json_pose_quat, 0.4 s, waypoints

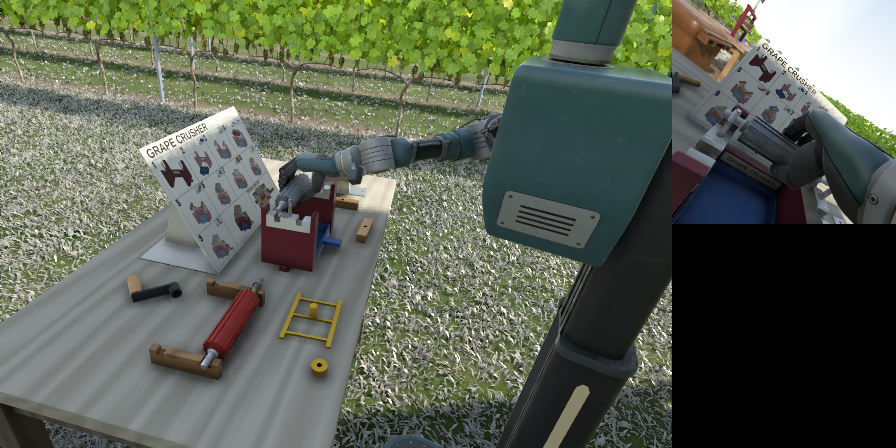R 544 -129 921, 48 11 -87, 83 25 49, 32, tips 15 22 124, 21 69 125, 5 70 125, -13 71 122, -28 71 109. Base. Camera 71 609 1325, 38 -79 -48, -88 -47 8
{"arm": {"position": [0.544, -0.129, 0.921], "rotation": [0.167, 0.580, 0.773, 0.194], "gripper": 0.032, "thumb": [0.015, 0.022, 0.124], "index": [0.021, 0.069, 0.125], "middle": [0.005, 0.070, 0.125], "ring": [-0.013, 0.071, 0.122], "little": [-0.028, 0.071, 0.109]}, "base": [0.000, 0.000, 0.000]}

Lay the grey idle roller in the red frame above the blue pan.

{"arm": {"position": [0.544, -0.129, 0.912], "gripper": 0.017, "thumb": [0.014, 0.053, 0.114], "index": [0.020, 0.055, 0.121], "middle": [0.005, 0.061, 0.122], "ring": [-0.012, 0.066, 0.121], "little": [-0.027, 0.069, 0.109]}}
